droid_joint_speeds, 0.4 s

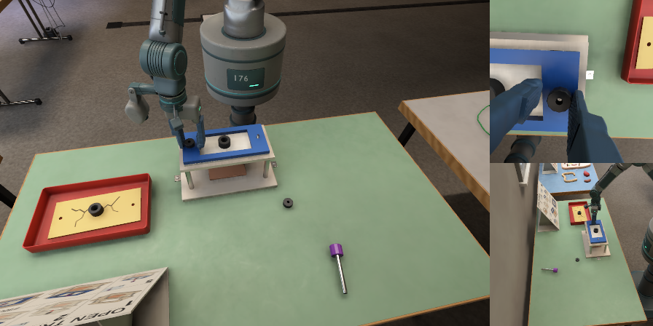R joints 22 41 104 0 34 166, 538 -205 158, 0 0 -100, -14 -99 0, 39. Torso joints 251. Base. Camera 1069 -74 695, -64 5 -77, 7 100 1

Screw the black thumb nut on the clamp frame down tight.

[-0.03, 0.05, -0.10, 0.00, 0.07, -1.96, 0.51, 0.000, 0.000, 0.000, 0.000]
